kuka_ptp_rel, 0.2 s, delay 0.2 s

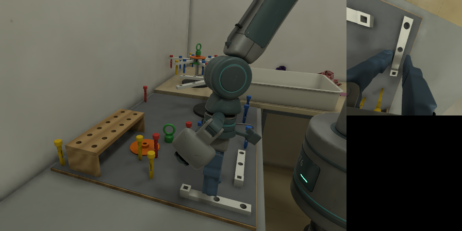R joints -27 32 116 14 27 24, 462 255 61, 2 13 -99, 15 98 13, 29. Torso joints 142. Base. Camera 485 648 409, 15 -90 -41, -98 -18 3

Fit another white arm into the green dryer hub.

PTP_REL {A1 0.00, A2 2.25, A3 0.02, A4 1.32, A5 -2.19, A6 -1.47}
